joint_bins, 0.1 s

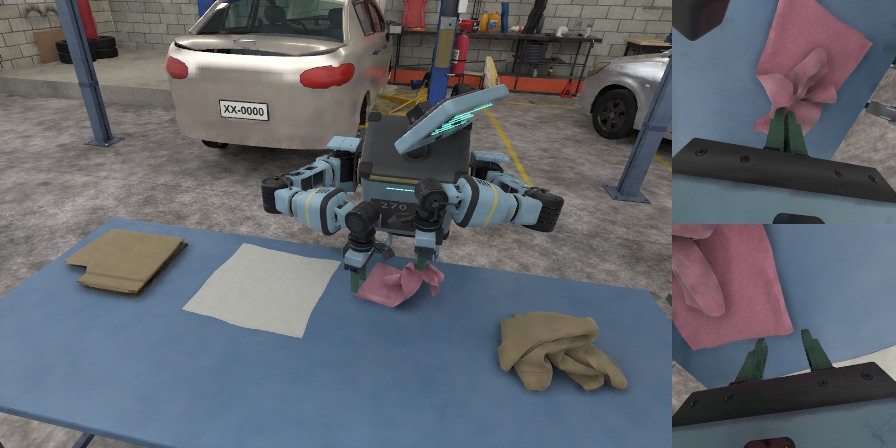R joints 128 28 -85 97 -86 97 -9, 527 -109 868, -1 0 -100, 98 -22 -1, 48. L joints 136 19 -83 93 102 -101 -14, 503 52 940, -2 1 -100, -100 -1 2, 4. Torso joints 286. Base. Camera 1420 2 1588, -84 -17 -51, -21 98 2

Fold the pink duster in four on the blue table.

125 126 126 127 125 126 129 110 128 128 128 128 128 128 128 12 128 128 128 128
